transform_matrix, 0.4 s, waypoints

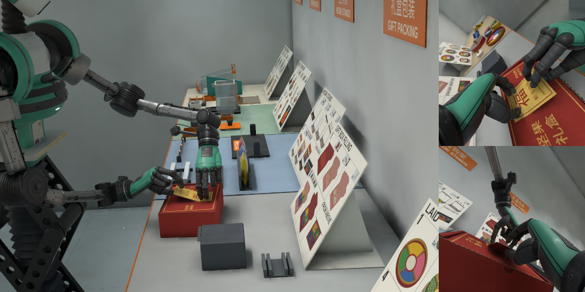R 405 53 106, 90 0 -43, 43 -8 90, 12, tips 14 33 125, 24 59 125, 6 61 125, -10 41 58, -22 41 52. L 482 53 90, 0 1 -100, 1 100 1, 35, tips 15 -22 125, 23 -72 125, 6 -72 125, -10 -40 66, -21 -39 60. Base. Camera 676 -1645 697, -8 96 -26, 100 7 -6
right matrix: 0.030 0.434 0.900 0.405 0.997 -0.078 0.004 0.053 0.072 0.898 -0.435 0.106; gripper: 0.012; thumb: 0.014 0.033 0.125; index: 0.024 0.059 0.125; middle: 0.006 0.061 0.125; ring: -0.010 0.041 0.058; little: -0.022 0.041 0.052
left matrix: -1.000 0.005 -0.002 0.482 0.005 1.000 0.005 0.053 0.002 0.005 -1.000 0.090; gripper: 0.035; thumb: 0.015 -0.022 0.125; index: 0.023 -0.072 0.125; middle: 0.006 -0.072 0.125; ring: -0.010 -0.040 0.066; little: -0.021 -0.039 0.060
base: 0.000 0.000 0.000

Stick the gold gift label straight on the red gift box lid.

right matrix: 0.029 0.434 0.900 0.400 0.997 -0.078 0.005 0.053 0.072 0.897 -0.435 0.106; gripper: 0.021; thumb: 0.015 0.027 0.124; index: 0.024 0.063 0.125; middle: 0.006 0.064 0.125; ring: -0.010 0.040 0.063; little: -0.022 0.040 0.057
left matrix: -1.000 0.004 -0.005 0.481 0.004 1.000 0.004 0.054 0.005 0.004 -1.000 0.086; gripper: 0.038; thumb: 0.015 -0.021 0.125; middle: 0.006 -0.075 0.127
